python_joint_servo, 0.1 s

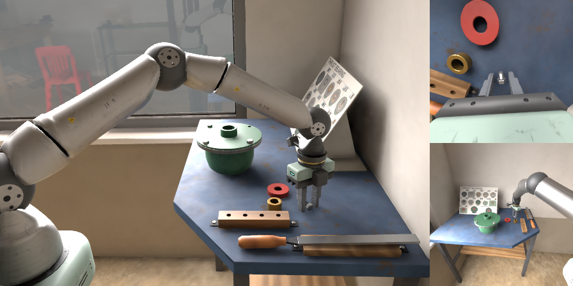R joints 42 64 -39 69 41 60 65, 339 -578 12, 0 0 -100, 50 -87 -1, 31. Torso joints 519. Camera -461 -428 553, 91 9 -41, 8 -100 -5
arm.servo_j([0.735, 1.118, -0.685, 1.211, 0.712, 1.055, 1.133])
arm.gripper.move(0.031)
torso.move(0.519)

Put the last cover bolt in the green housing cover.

arm.servo_j([0.731, 1.100, -0.691, 1.215, 0.704, 1.068, 1.136])
